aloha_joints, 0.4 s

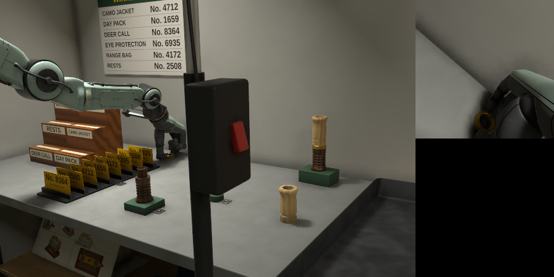R joints 26 49 33 12 -46 -19, 803 -297 797, 1 0 -100, 98 -21 1, 18, tips 22 30 128, 23 81 130, 8 53 86, -13 49 76. Torso joints 631. Base. Camera -516 -881 1195, 92 31 -23, 31 -95 -4
[0.453, 0.859, 0.577, 0.204, -0.810, -0.331, 0.16, 0.022, 0.030, 0.128, 0.023, 0.081, 0.130, 0.008, 0.053, 0.086, -0.013, 0.049, 0.076, 0.631, 0.000, 0.000, 0.000]

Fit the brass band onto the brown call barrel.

[0.455, 0.817, 0.720, 0.180, -0.912, -0.297, 0.02, 0.023, 0.033, 0.128, 0.023, 0.077, 0.130, 0.008, 0.053, 0.079, -0.013, 0.049, 0.071, 0.631, 0.000, 0.000, 0.000]
